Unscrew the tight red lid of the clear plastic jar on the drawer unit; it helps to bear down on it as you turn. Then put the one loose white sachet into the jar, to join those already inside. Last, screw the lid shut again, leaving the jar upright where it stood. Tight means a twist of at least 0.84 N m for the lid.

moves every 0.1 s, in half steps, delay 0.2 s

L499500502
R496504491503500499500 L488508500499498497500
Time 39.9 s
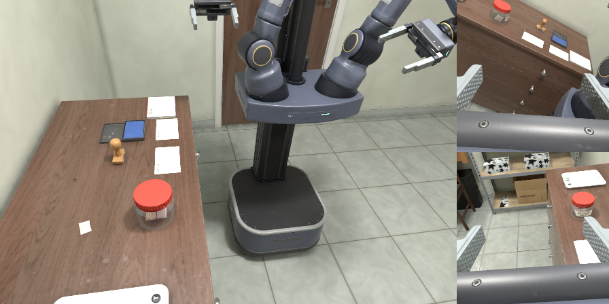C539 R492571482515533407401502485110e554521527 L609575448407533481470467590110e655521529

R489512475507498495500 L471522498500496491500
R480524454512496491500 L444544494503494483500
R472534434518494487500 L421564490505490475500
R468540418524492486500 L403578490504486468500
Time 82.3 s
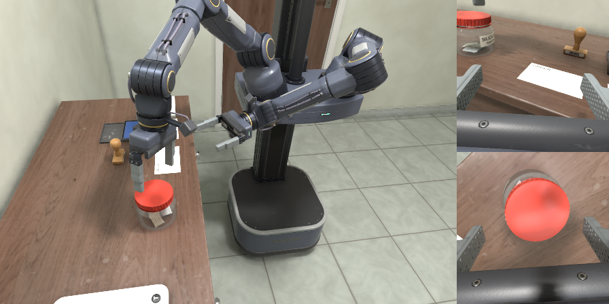C539 R460625381491598483460481410110e481550462 L487640437415509448447500585110e598588451

R520470538478498511500
R512482523488500505500
hold
hold
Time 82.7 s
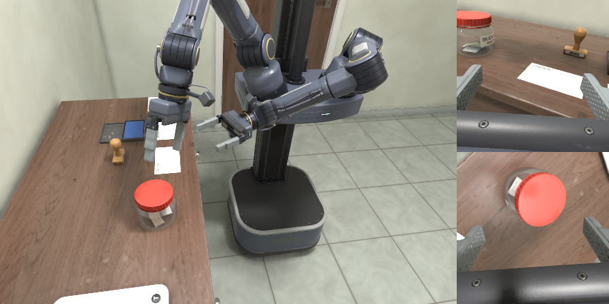C539 R464617389482591463464459416110e486533481 L487640437415509448447500585110e598588451

R503500502
hold
hold
hold
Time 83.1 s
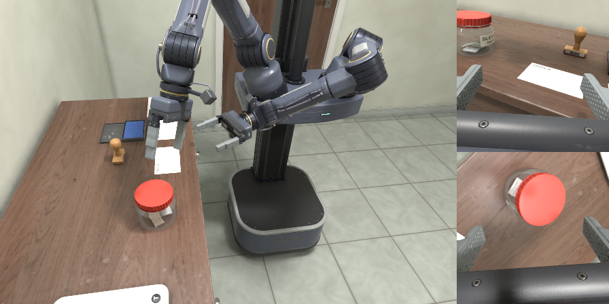C539 R465617389482591462464458417110e487532483 L487640437415509448447500585110e598588451

hold
hold
hold
hold
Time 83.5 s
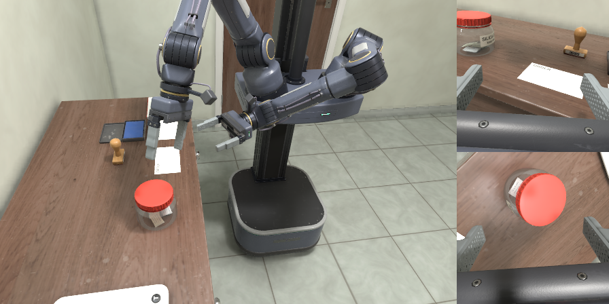C539 R465617389482591462464458417110e487532483 L487640437415509448447500585110e598588451

hold
hold
hold
hold
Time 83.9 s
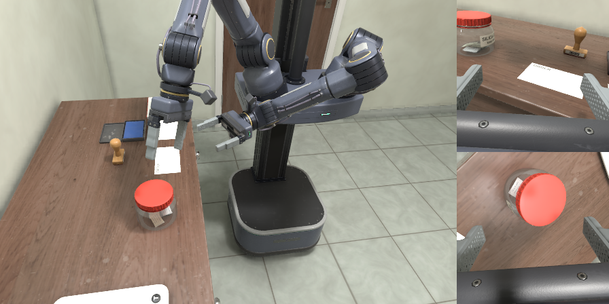C539 R465617389482591462464458417110e487532483 L487640437415509448447500585110e598588451

done
